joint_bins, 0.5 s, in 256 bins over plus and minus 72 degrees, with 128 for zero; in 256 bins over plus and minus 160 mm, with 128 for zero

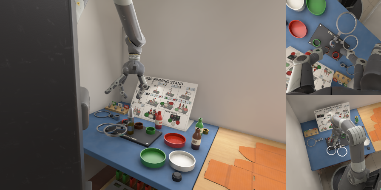R joints 48 26 6 113 -25 60 -129, 372 -314 234, -18 7 -98, 23 97 3, 43, tips 0 -34 176, 30 123 158, 0 32 178, -30 124 157. Torso joints 882. Base. Camera -484 -128 499, 92 -26 -29, -26 -96 5

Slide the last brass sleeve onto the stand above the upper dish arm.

131 124 117 117 139 147 160 70 128 128 128 128 129 127 128 128 128 128 128 128 128 128 128 128
